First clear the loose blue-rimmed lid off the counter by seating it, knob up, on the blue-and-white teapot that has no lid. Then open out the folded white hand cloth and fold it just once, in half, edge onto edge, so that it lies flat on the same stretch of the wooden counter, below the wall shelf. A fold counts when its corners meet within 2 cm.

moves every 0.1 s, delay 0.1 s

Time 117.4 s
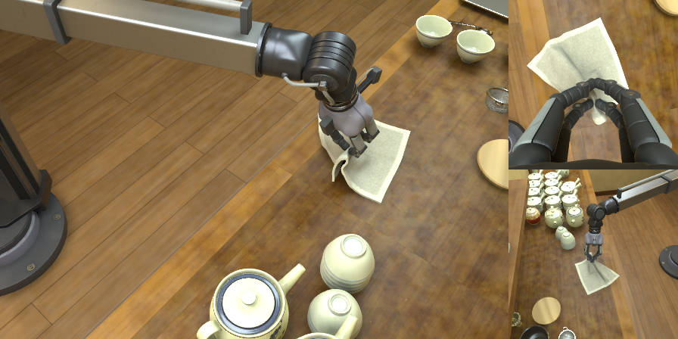C552 R552678401535591520564492424000t518498647i518507648m482510648r482493648e506622396

R508492490505504493500
R506493493504503494500
hold
R501498499
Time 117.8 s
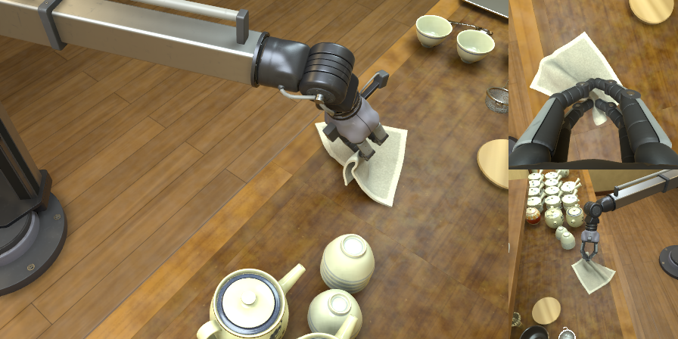C552 R555676398543587523560492420000t518498647i518507648m482510648r482493648e505622391

hold
hold
hold
hold
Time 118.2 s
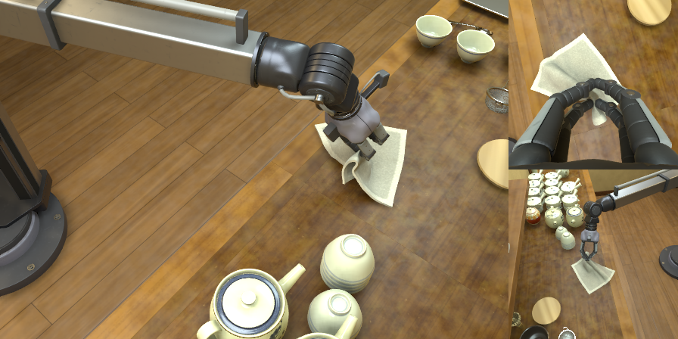C552 R555675398543587523560491420000t518498647i518507648m482510648r482493648e505622391

hold
hold
hold
hold
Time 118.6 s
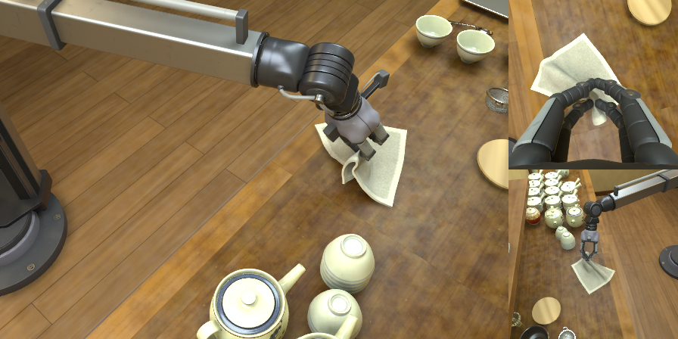C552 R555675398543587523560491420000t518498647i518507648m482510648r482493648e505622391

hold
hold
hold
hold
hold
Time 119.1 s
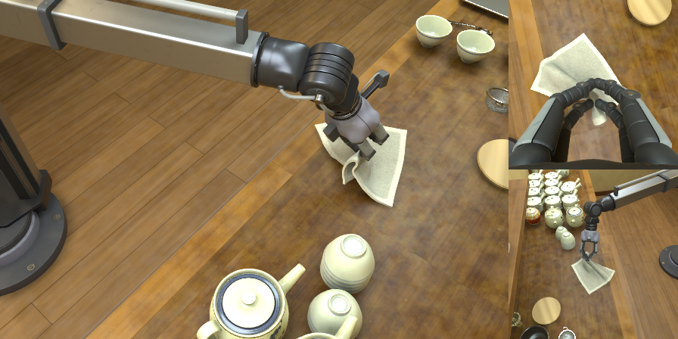C552 R555675398543587523560491420000t518498647i518507648m482510648r482493648e505622391

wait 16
R493504503499499503500
R486508506498499507500
R479510509497498510500
R474510510497497513500
R471509512498497514500
